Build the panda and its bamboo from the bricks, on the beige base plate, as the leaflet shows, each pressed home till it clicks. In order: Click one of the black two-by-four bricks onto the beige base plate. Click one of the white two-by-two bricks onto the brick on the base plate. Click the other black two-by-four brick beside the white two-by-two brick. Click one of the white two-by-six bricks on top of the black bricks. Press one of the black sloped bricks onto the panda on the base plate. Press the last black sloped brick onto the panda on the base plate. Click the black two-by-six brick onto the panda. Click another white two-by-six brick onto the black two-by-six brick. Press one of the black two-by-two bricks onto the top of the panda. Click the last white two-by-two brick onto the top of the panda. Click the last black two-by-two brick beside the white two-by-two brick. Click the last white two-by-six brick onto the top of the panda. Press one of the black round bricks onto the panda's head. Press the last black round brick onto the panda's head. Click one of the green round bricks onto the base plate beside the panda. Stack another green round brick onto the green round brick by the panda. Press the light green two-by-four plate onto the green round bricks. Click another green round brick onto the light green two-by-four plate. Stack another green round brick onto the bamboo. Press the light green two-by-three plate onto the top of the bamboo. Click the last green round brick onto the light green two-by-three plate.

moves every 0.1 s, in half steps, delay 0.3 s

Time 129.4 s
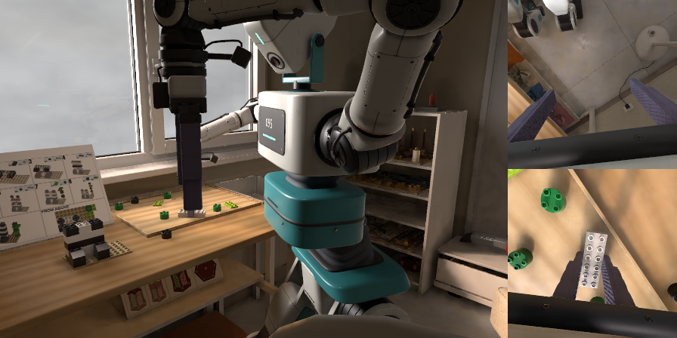C513 R446612568500600500495500400031e508521603 L474540387500600500523500403128e540473351

R500482498
R495464493
R480456475500492500500
R464454453500486498500
R451456435500482498500
R442460426500478500500
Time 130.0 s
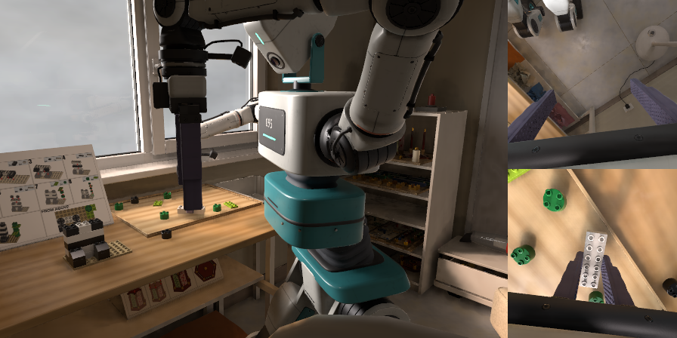C513 R444606565499600500497500400031e507521603 L474540387500600500523500403128e540473351

R439462421500476500500
R439466421500478500500e407506462
R439468421500478502500e410498454
R439468419500478502500e415496449
R439470419500478500500
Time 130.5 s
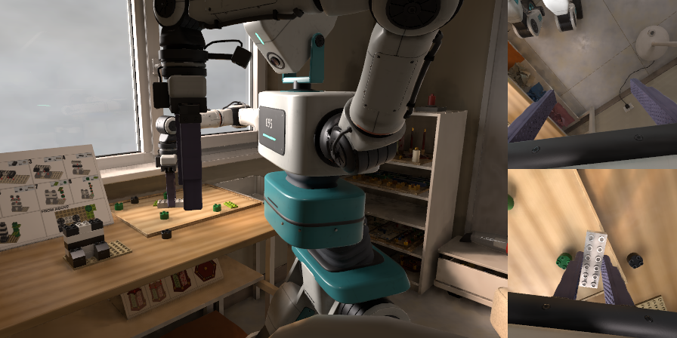C513 R429595545501600500516500401031e484526596 L474540387500600500523500403128e540473351

R437470419500478500500
R437474419500476502500
R439474419498476502500
R437474419498478502500
R437476419500478502500
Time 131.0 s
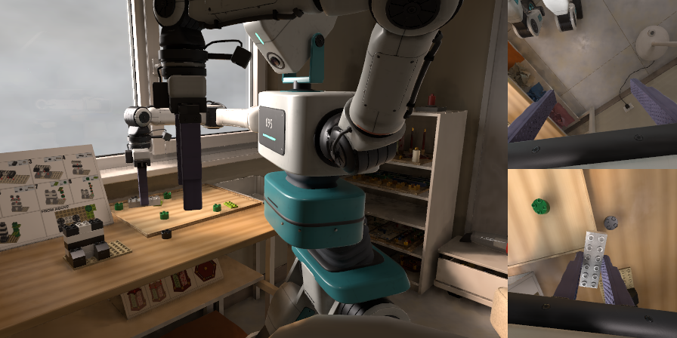C513 R412587523501600501537500407031e461525579 L474540387500600500523500403128e540473351

R437478419500478502500e451484410
R437480419500478502500e456480404
R437486421500478502500
R441492424500478502500
R454508442499484504500
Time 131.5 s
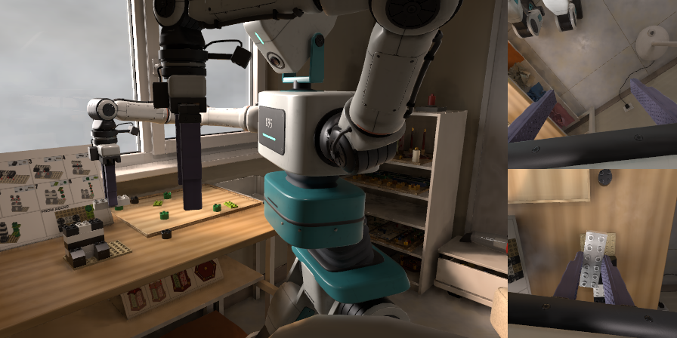C513 R395581501501600500556500417031e446521554 L474540387500600500523500403128e540473351

R470522464499490504500
R486530486
R495528497500498500500
R498518500
hold
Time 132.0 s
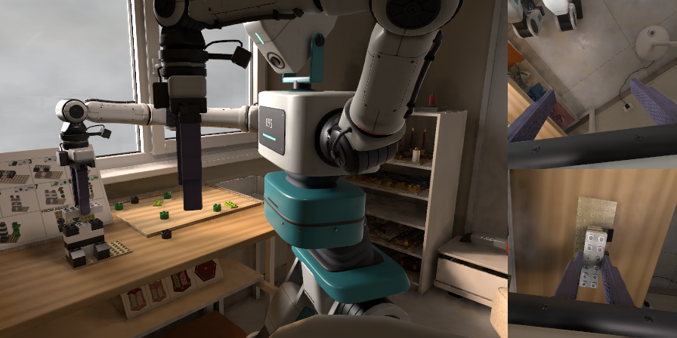C513 R384584488500600500566500425031e442522536 L474540387500600500523500403128e540473351

hold
hold
R500506502
R500510502
R500512500
R500512500
